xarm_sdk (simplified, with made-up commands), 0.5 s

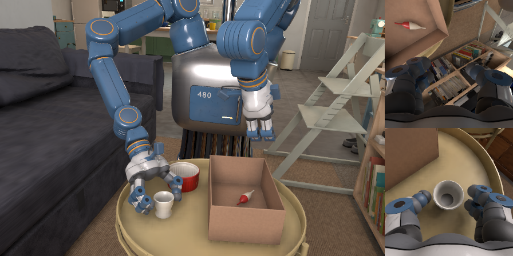R 597 -61 541, 53 60 -60, 77 -64 5, 58, tips 0 -41 116, 15 39 117, -15 39 117. L 489 156 722, -45 32 -83, -86 8 50, 56, tips 0 40 116, 15 -38 117, -15 -38 118. Camera 1154 114 941, -92 -18 -36, -21 98 5
right.set_servo_cartesian([597.2, -61.4, 541.4, 174.8, -53.0, 54.6])
right.set_gripper_position(427)
right.move_thumb(0.0, -41.0, 115.9)
right.move_index(15.4, 39.2, 117.3)
right.move_middle(-15.1, 39.2, 117.1)
left.set_servo_cartesian([488.5, 155.8, 721.5, 149.2, 13.7, -103.6])
left.set_gripper_position(413)
left.move_thumb(0.0, 40.0, 116.1)
left.move_index(15.3, -38.3, 117.3)
left.move_middle(-15.3, -38.4, 117.6)

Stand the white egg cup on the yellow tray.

right.set_servo_cartesian([560.1, -102.2, 607.9, 175.6, -52.9, 53.9])
right.set_gripper_position(433)
right.move_thumb(0.0, -41.1, 116.0)
right.move_index(15.4, 39.4, 117.2)
right.move_middle(-15.0, 39.5, 117.0)
left.set_servo_cartesian([488.4, 155.8, 721.6, 149.2, 13.7, -103.6])
left.move_thumb(0.0, 40.2, 116.1)
left.move_index(15.0, -38.5, 117.9)
left.move_middle(-15.4, -38.1, 117.5)
